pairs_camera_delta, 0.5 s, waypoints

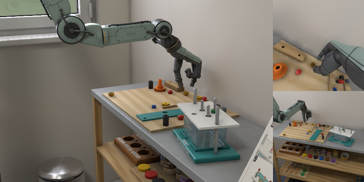R 207 -33 1591, 1 96 28, 95 -10 30, 17, tips 19 31 149, 20 81 151, 8 52 90, -13 48 80. Camera 477, -1 -96 -28

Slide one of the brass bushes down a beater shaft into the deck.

position x=+0 y=+32 z=+8 thumb thumb_x=+0 thumb_y=+0 thumb_z=+0 index index_x=+0 index_y=+1 index_z=+0 middle middle_x=+0 middle_y=+0 middle_z=+0 ring ring_x=+0 ring_y=+0 ring_z=+0
